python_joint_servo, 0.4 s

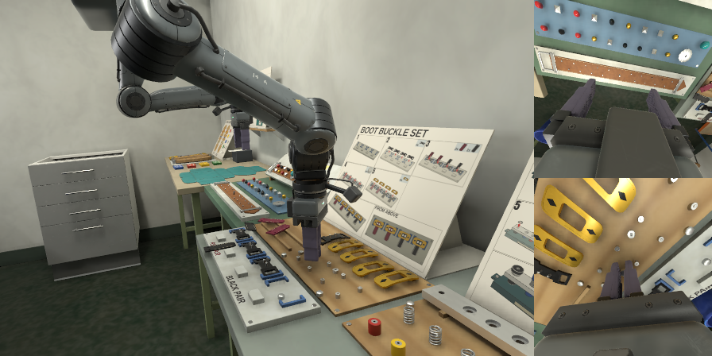R joints -3 36 -23 80 -52 -48 -66, 314 -343 834, -1 0 -100, -65 -76 0, 11. L joints -13 -2 9 113 3 -100 -12, 351 303 1003, 0 0 -100, 0 -100 0, 94. Torso joints 675. Base. Camera 28 -943 1130, 31 93 -20, 94 -33 -7
right.servo_j([-0.052, 0.635, -0.404, 1.394, -0.909, -0.838, -1.156])
right.gripper.move(0.011)
left.servo_j([-0.226, -0.027, 0.157, 1.968, 0.050, -1.741, -0.208])
left.gripper.move(0.094)
torso.move(0.675)
base.move(0.000, 0.000, 0.000)

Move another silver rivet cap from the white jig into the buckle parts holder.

right.servo_j([-0.016, 0.616, -0.446, 1.330, -0.857, -0.816, -1.242])
right.gripper.move(0.000)
left.servo_j([-0.225, -0.028, 0.158, 1.967, 0.049, -1.740, -0.209])
